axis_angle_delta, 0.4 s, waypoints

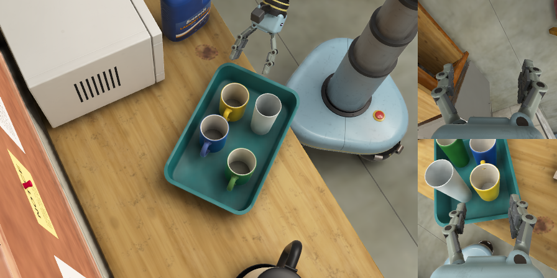R 295 -431 900, 69 -23 -69, -42 -90 -11, 73. L 501 241 916, 0 0 -100, 0 100 0, 104. Camera 946 -512 2028, -36 0 -93, -12 99 5

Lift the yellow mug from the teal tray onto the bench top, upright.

right position: 6.4 -2.2 -7.6; rotation: 0.05 -0.75 -0.66 0.5; gripper: 7.6
